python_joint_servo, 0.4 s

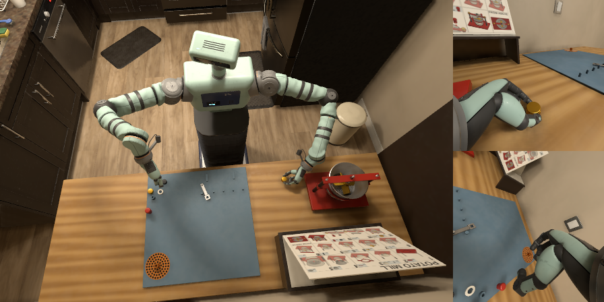R joints 87 87 -49 108 118 -92 45, 508 -293 287, 3 -14 -99, 91 42 -3, 28, tips 13 12 90, 13 67 92, 5 36 62. L joints 33 83 -46 100 145 -33 -3, 480 292 18, -13 -69 -71, -98 18 0, 12, tips 13 -22 104, 13 -56 105, 5 -37 53. Torso joints 228. Base. Camera 847 -36 1207, -43 3 -90, 10 99 -1
right.servo_j([1.511, 1.526, -0.863, 1.883, 2.065, -1.605, 0.780])
right.gripper.move(0.028)
right.move_thumb(0.013, 0.012, 0.090)
right.move_index(0.013, 0.067, 0.092)
right.move_middle(0.005, 0.036, 0.062)
left.servo_j([0.579, 1.445, -0.807, 1.737, 2.535, -0.577, -0.050])
left.gripper.move(0.012)
left.move_thumb(0.013, -0.022, 0.104)
left.move_index(0.013, -0.056, 0.105)
left.move_middle(0.005, -0.037, 0.053)
torso.move(0.228)
base.move(0.000, 0.000, 0.000)

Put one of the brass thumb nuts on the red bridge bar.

right.move_thumb(0.012, 0.011, 0.090)
right.move_middle(0.005, 0.037, 0.062)
left.servo_j([0.576, 1.440, -0.808, 1.738, 2.529, -0.571, -0.052])
left.gripper.move(0.000)
left.move_thumb(0.014, -0.032, 0.102)
left.move_index(0.014, -0.046, 0.103)
